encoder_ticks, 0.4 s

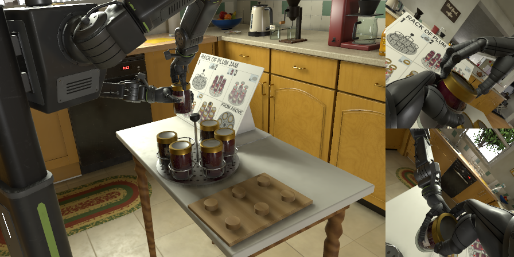R joints 125 28 -142 116 98 -13 8, 465 -52 220, 5 -3 -100, 39 92 -1, 60, tips 13 3 104, 18 75 105, 3 76 105, -10 72 102, -23 72 92. L joints 36 35 -71 106 -20 -10 150, 469 -68 174, -5 -98 -17, -100 5 0, 54, tips 12 -4 104, 18 -70 105, 3 -71 105, -11 -73 102, -24 -75 91. Torso joints 730. Base. Camera -354 -848 532, 68 62 -39, 65 -75 -7
3467,2371,438,3369,3163,1898,2138,60,13,3,104,18,75,105,3,76,105,-10,72,102,-23,72,92,2463,2450,1236,3252,1821,1937,3756,54,12,-4,104,18,-70,105,3,-71,105,-11,-73,102,-24,-75,91,730,0,0,2048

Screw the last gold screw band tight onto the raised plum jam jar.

3407,2421,535,3434,2723,1712,2710,46,13,24,103,17,64,105,4,70,105,-11,70,102,-23,72,92,2357,2410,1322,3302,1804,1808,3687,39,16,-48,95,18,-44,100,3,-56,102,-11,-65,101,-25,-73,92,730,0,0,2048
